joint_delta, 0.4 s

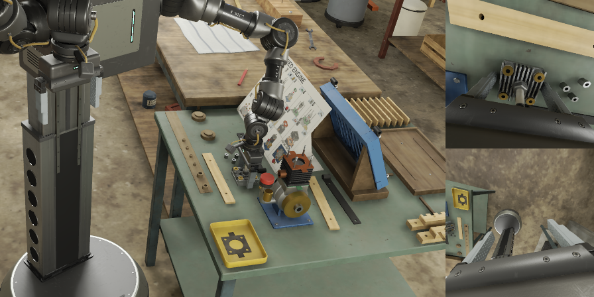R joints -29 146 45 97 -83 46 137, 477 -352 1391, 0 0 -100, 0 -100 0, 110. L joints 68 55 -122 99 -42 -19 12, 374 416 815, 0 0 -100, -89 46 0, 92. Torso joints 888. Base. Camera 1392 -956 2086, -52 63 -57, 69 71 15

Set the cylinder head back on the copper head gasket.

L500500500499500500500460 B500500500
